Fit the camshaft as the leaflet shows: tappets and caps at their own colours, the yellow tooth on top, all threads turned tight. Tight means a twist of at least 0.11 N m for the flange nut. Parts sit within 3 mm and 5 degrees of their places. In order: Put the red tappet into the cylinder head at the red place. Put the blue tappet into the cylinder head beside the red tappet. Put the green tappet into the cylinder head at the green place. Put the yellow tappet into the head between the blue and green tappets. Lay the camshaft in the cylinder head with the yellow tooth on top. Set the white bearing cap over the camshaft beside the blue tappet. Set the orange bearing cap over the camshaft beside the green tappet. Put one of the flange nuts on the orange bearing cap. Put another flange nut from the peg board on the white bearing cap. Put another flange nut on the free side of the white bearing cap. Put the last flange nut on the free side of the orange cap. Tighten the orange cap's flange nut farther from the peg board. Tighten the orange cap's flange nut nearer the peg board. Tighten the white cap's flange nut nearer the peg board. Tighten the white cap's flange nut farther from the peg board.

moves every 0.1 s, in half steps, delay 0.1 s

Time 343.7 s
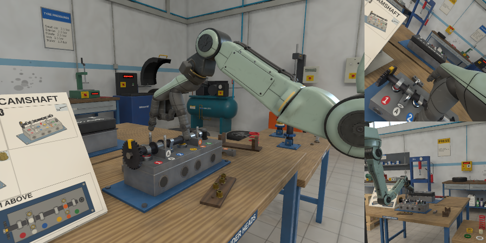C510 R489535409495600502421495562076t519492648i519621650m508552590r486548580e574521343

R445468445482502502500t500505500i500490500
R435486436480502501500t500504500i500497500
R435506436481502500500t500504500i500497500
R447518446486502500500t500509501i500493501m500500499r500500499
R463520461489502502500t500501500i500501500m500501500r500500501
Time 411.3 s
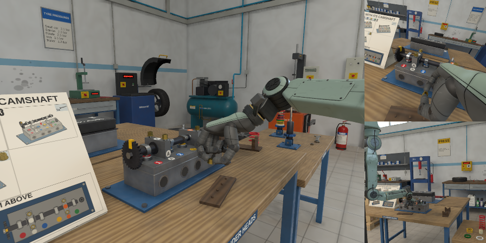C510 R518554400464590474430493572002t522539629i525568631m508553578r487549570e597504318

R475426553499536502500t501509496i501492496m500501498
R475430556499536502500t501510495i502491495r500501498
R473434559497536501500t501511495i502490495m500501499r500502499
R472440561497538501500
R472450561500538500500t502513494i502489494
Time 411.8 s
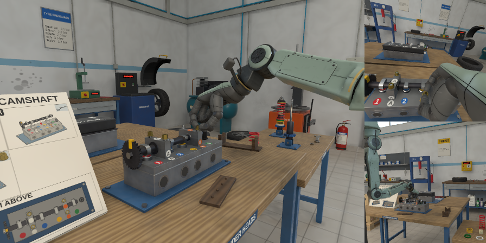C510 R510535417457589486459495591003t522539629i525568631m508554576r487552568e593504326

R469460561501536498500
R469472561501536498500
R474492557501536498500
R478510552504536498500
R483526537504530498500
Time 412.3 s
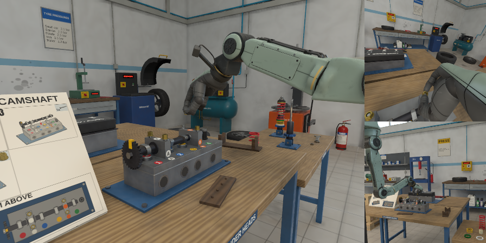C510 R503530434456590502493494600003t523539629i525568631m508554576r487552568e585503337

R488536521504520498500
R496530509502510497500
R501520503501504498500
R500510500t501511495i501490496
R501506498t501508497i501494498m500500499r500500499
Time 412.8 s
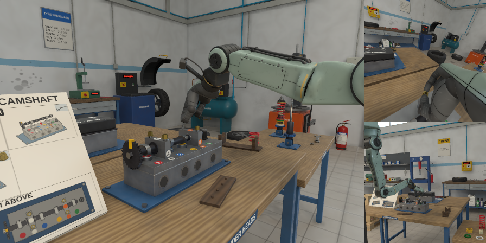C510 R502537437458590508503493600003t523539629i524568631m508554576r487552568e583503338

Rt501507497i501495498
Rt501505498i501495497
hold
hold
R502504501
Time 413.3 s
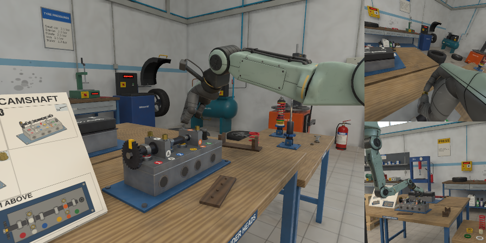C510 R502537437458590508503493600001t523540628i524568631m508554575r487552567e584503337

R502510501
R502512501
R500512500
hold
R500502500
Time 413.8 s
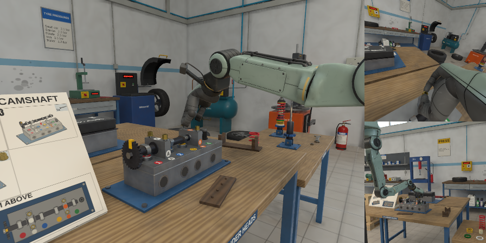C510 R502540437458590508503493600001t523540628i524568631m508554575r487552567e584503337

hold
hold
R500506500
R500512500
hold
hold
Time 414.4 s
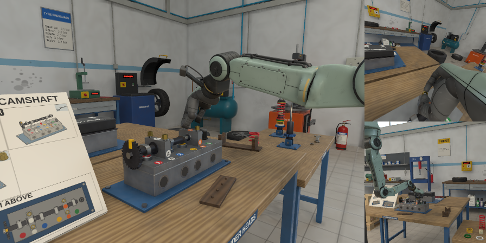C510 R502541437458590508503493600001t523540628i524568631m508554575r487552567e584503337

R502502501
hold
Rt500504499i501496498
Rt500501499i500498499
Rt500499500i500501500
hold
Rt500499500i500501500
Rt500499500i500501500
Rt499496500i499503499
Rt499494500i499507499m500499504r500498504
Rt498495501m500498508r500497507
